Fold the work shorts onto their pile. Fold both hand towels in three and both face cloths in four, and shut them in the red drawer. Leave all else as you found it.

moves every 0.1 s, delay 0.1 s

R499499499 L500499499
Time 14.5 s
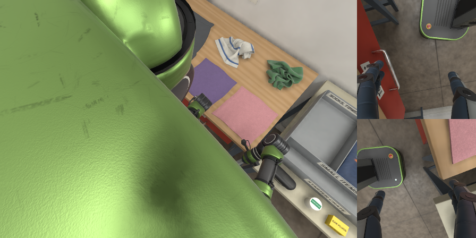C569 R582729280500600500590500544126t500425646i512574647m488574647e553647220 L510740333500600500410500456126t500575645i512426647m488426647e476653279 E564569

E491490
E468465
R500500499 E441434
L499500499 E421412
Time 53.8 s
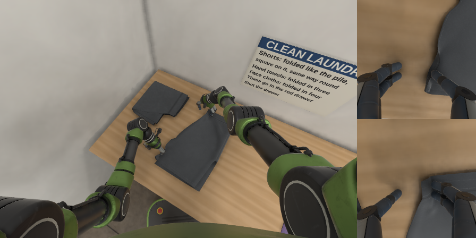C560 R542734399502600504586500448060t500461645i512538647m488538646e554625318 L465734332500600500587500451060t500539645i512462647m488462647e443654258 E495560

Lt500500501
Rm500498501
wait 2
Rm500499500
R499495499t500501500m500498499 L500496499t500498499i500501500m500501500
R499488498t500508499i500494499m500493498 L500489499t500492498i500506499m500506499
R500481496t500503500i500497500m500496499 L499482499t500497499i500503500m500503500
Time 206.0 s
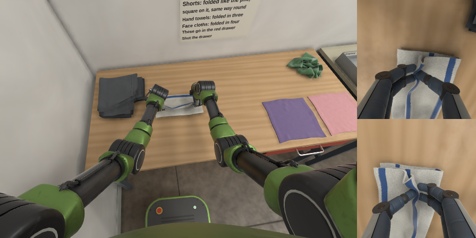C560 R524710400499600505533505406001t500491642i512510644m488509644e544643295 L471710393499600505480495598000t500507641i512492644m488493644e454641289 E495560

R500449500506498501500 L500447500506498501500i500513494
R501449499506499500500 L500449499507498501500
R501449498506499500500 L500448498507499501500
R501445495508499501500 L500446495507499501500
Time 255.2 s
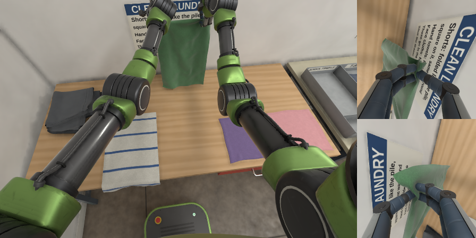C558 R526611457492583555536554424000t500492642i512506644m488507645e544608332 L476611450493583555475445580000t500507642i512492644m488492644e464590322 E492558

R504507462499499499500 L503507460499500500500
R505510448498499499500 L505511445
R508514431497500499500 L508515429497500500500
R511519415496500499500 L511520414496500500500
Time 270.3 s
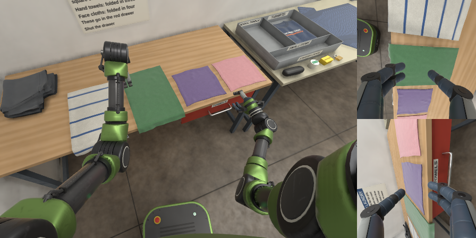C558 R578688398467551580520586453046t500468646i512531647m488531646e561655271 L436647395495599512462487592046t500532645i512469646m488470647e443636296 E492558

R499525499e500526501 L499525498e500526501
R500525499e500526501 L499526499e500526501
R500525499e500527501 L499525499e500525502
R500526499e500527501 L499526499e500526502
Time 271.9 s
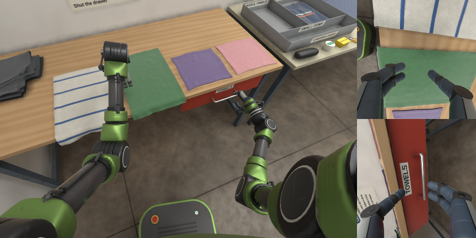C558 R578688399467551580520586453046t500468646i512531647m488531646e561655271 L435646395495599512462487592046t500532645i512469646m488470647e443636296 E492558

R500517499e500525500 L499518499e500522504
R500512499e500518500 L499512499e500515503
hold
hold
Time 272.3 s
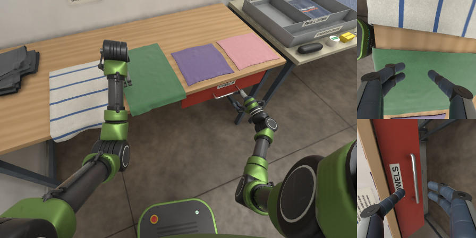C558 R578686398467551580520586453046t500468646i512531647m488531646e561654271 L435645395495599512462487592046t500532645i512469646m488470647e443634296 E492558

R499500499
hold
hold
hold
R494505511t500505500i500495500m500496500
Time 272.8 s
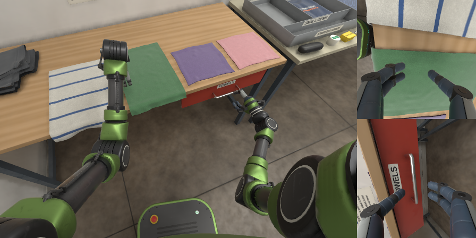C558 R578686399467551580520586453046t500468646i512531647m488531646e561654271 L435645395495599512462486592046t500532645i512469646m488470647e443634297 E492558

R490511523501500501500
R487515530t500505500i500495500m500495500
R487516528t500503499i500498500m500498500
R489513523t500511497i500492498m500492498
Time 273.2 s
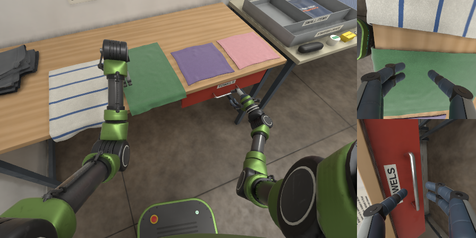C558 R574691407466550580519587454035t500474645i512526646m488527646e563652279 L435645395495599512462486592046t500532645i512469646m488470647e443634296 E492558

R491511519t500502500i500499500m500499500
R493508515t500508498i500493499m500493499
R494506511t500497501i500501501m500500501
R496503506500501500500t500497501
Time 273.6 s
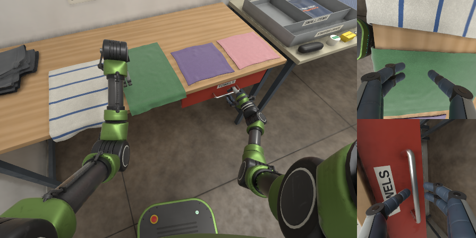C558 R572694413466550580519587454023t500481644i512521646m488521646e564649285 L435645395495599512462486592046t500532645i512469646m488470647e443634296 E492558

hold
R499500500
hold
hold
hold
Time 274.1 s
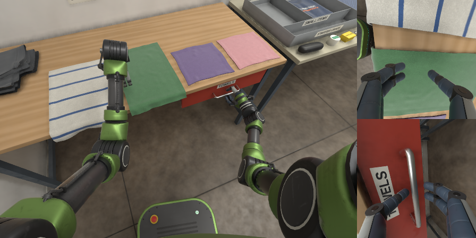C558 R571695414467550580518587454029t500477645i512523646m488523646e564649286 L435645395495599512462486592046t500532645i512469646m488470647e443634296 E492558

hold
hold
R499498499
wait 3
Rt500504500i500495500m500496500
hold
Rt500504500i500495500m500496500
Rt500504500i500495500m500496500
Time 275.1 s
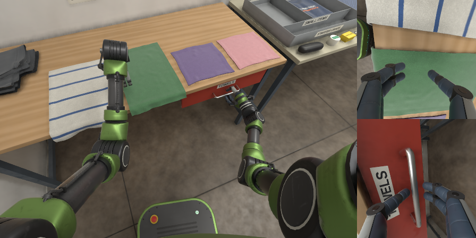C558 R571695414467550580518587454022t500480645i512519647m488520646e564649286 L435645395495599512462486592046t500532645i512469646m488470647e443634296 E492558

Rt500504500i500495500m500496500
Rt500504500i500495500m500496500
Rt500504500i500495500m500496500
Rt500504500i500495500m500496500
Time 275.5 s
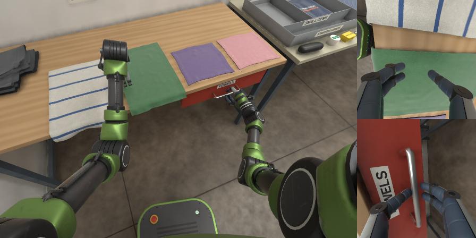C558 R571695414467550580518587454013t500484645i512513647m488515646e564649286 L435645395495599512462486592046t500532645i512469646m488470647e443634296 E492558

Rt500504500i500495500m500496500
Rt500504500i500495500m500496500
Rt500504500i500495500m500495500
Rt500499500i500496500m500495500
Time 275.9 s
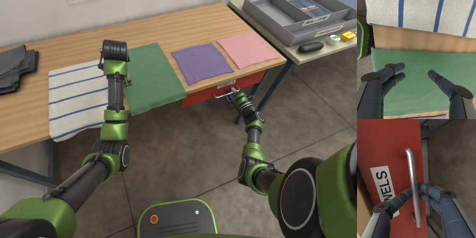C558 R571695414467550580518587454004t500488645i512508647m488511646e564649286 L435645395495599512462486592046t500532645i512469646m488470647e443634296 E492558

Ri500497500m500495500
Rt500502500i500499500m500500499
Rt500509497i500495498m500497498
Rt500517492i500489494m500491495
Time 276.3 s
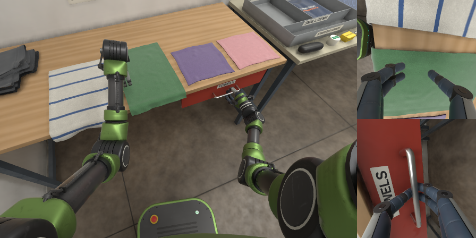C558 R571695414467550580518587454000t500490645i512504647m488506645e564649286 L435645395495599512462486592046t500532645i512469646m488470647e443634296 E492558

Rt500523487i500483490m500485492
Rt500522487i500483490m500485492
Rt500518490i500485492m500487494
Rt500517490
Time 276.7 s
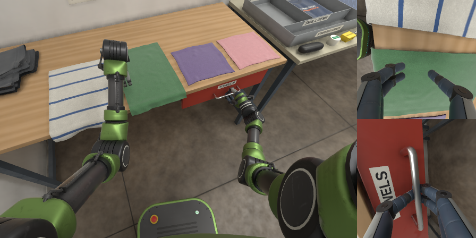C558 R571695414467550580518587454000t500496642i512500644m488501644e564649286 L435645395495599512462486592046t500532645i512469646m488470647e443634296 E492558

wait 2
R501498496
R502498494
R503499490
R505499486
R507499481
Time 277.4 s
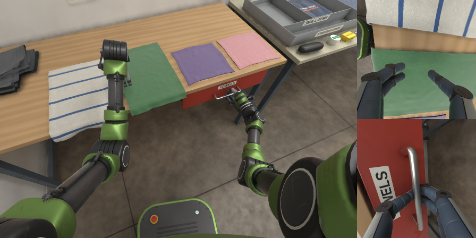C558 R571695412467550580518587454000t500496642i512500644m488501644e564650284 L435645395495599512462487592046t500532645i512469646m488470647e443634296 E492558

R510499475
R512499470
R513499466
R515499463
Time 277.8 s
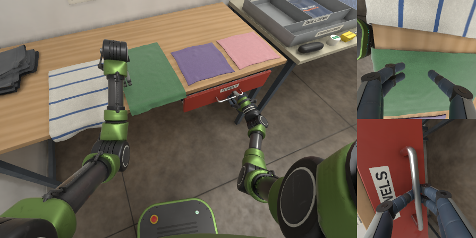C558 R575695405467550580518587454000t500496642i512500644m488501644e563652277 L435645395495599512462487592046t500532645i512469646m488470647e443634296 E492558

R516499461
R516499459
R517499458
R517499458
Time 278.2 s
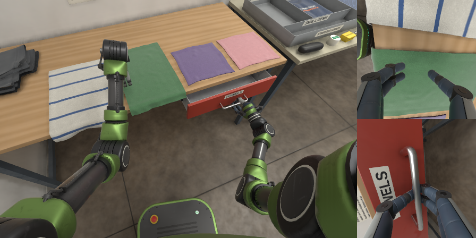C558 R580695393467550580518587454000t500496642i512500644m488501644e561655267 L435645395495599512462487592046t500532645i512469646m488470647e443634296 E492558

R517499458
R516499459
R516499459
R516499460
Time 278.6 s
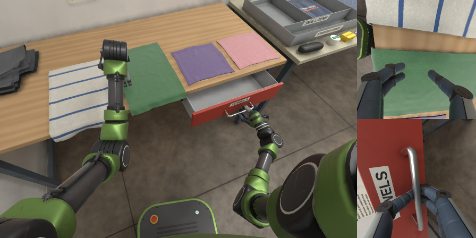C558 R584695382467550580518587454000t500496642i512500644m488501644e558656261 L435645395495599512462487592046t500532645i512469646m488470647e443634296 E492558

R516499461
R514499464
R513499468
R511499472
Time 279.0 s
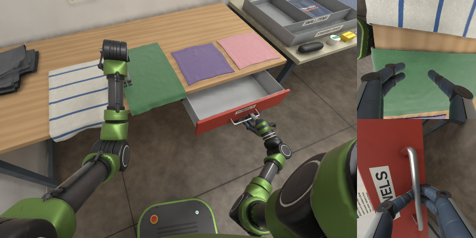C558 R590695368467550580518587454000t500496642i512500644m488501644e555657255 L435645395495599512462487592046t500532645i512469646m488470647e443634297 E492558

R510499477
R507499482
hold
hold
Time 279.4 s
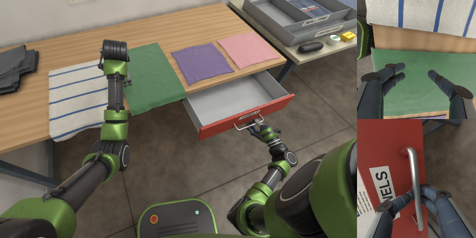C558 R593695361467550580518587454000t500496642i512500644m488501644e553657253 L435645395495599512462487592046t500532645i512469646m488470647e443634297 E492558

hold
hold
R501499497
R502499495
R503499492
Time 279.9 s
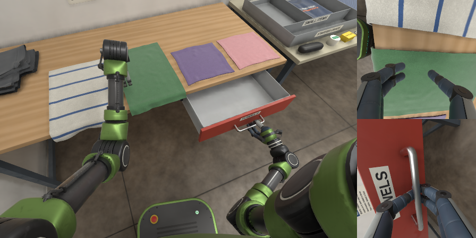C558 R593695361467550580518587454000t500496642i512500644m488501644e553657253 L435645395495599512462487592046t500532645i512469646m488470647e443634297 E492558

R503499491
R504499491
R504499491
R504499491
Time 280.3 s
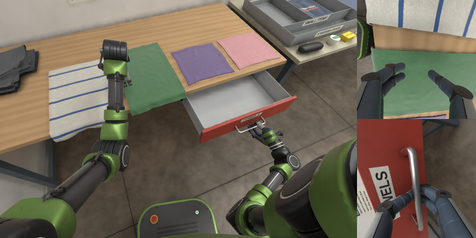C558 R594695358467550580518587454000t500496642i512500644m488501644e552657252 L435645395495599512462486592046t500532645i512469646m488470647e443634297 E492558

R503499491
R503499491
R504499491
R504499491
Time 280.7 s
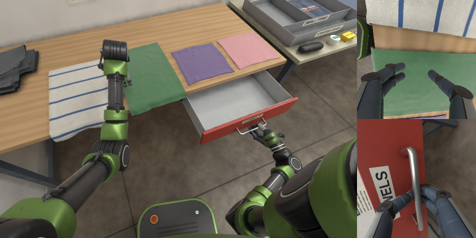C558 R595695356467550580518587454000t500496642i512500644m488501644e552657252 L435645395495599512462487592046t500532645i512469646m488470647e443634297 E492558

R504499491
R503499491
R504499491
R504499491
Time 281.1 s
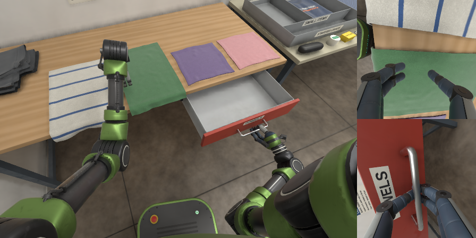C558 R596695354467550580518587454000t500496642i512500644m488501644e551657251 L435645395495599512462487592046t500532645i512469646m488470647e443634297 E492558

R504499491
R503499491
R503499491
R504499491
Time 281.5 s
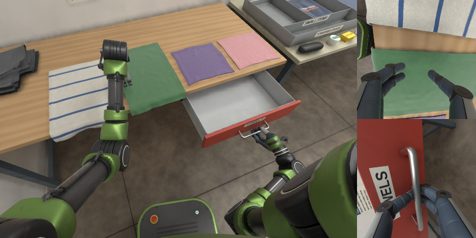C558 R597695351467550580518587454000t500496642i512500644m488501644e551657251 L435645395495599512462487592046t500532645i512469646m488470647e443634297 E492558

R504499491
R504499491
R504499491
R504499492
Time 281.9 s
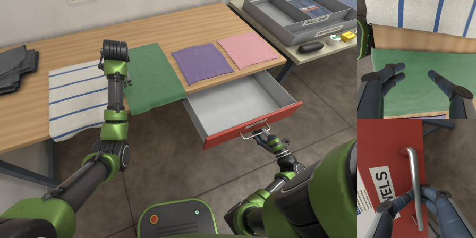C558 R598695349467550580518587454000t500496642i512500644m488501644e551657251 L435645395495599512462487592046t500532645i512469646m488470647e443634297 E492558

R504499492
R504499491
R504499491
R504499491
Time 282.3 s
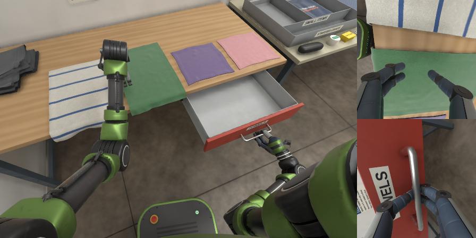C558 R599695347467550580518587454000t500496642i512500644m488501644e550657251 L435645395495599512462487592046t500532645i512469646m488470647e443634297 E492558

R504499491
R504499491
R504499491
R504499491
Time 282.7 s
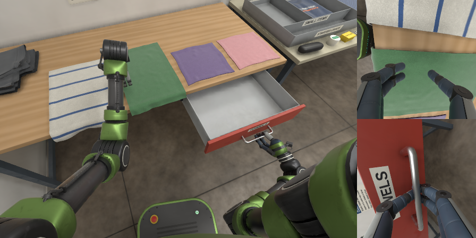C558 R600695344467550580518587454000t500496642i512500644m488501644e550657250 L435645395495599512462487592046t500532645i512469646m488470647e443634297 E492558

R504499492
R504499492
R504499491
R504499491
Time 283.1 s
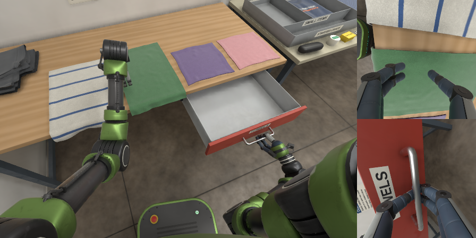C558 R601695342467550580518587454000t500496642i512500644m488501644e550657250 L435645395495599512462487592046t500532645i512469646m488470647e443634297 E492558

R504499491
R504499491
R504499491
R504499491
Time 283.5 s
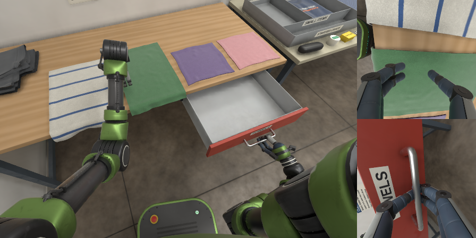C558 R602695340467550580518587454000t500496642i512500644m488501644e549657250 L435645395495599512462487592046t500532645i512469646m488470647e443634297 E492558

R504499491
R504499491
R504499491
R504499492
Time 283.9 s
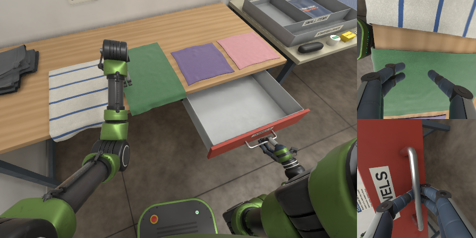C558 R603695337467550580518587454000t500496642i512500644m488501644e549657250 L435645395495599512462487592046t500532645i512469646m488470647e443634297 E492558

R504499492
R504499492
R504499491
R504499491
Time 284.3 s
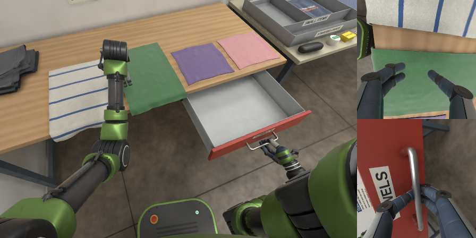C558 R604695335467550580518587454000t500496642i512500644m488501644e549657250 L435645395495599512462487592046t500532645i512469646m488470647e443634297 E492558

R504499491
R504499491
R504499491
R504499491
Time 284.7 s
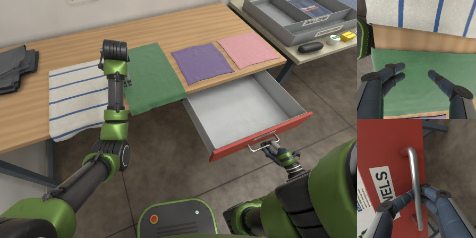C558 R604695333467550580518587454000t500496642i512500644m488501644e549657250 L435645395495599512462487592046t500532645i512469646m488470647e443634297 E492558

R504499491
R504499491
R504499491
R504499491
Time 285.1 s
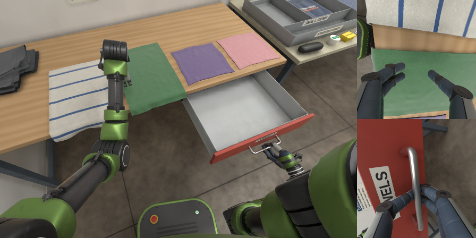C558 R605695331467550580518587454000t500496642i512500644m488501644e549657251 L435645395495599512462487592046t500532645i512469646m488470647e443634297 E492558

R504499491
R504499491
R504499491
R504499491
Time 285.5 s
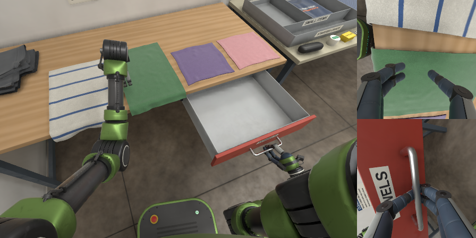C558 R606695328467550580518587454000t500496642i512500644m488501644e549657251 L435645395495599512462487592046t500532645i512469646m488470647e443634297 E492558

R504499492
R504499492
R505499490
R500499499t500518489i500486492
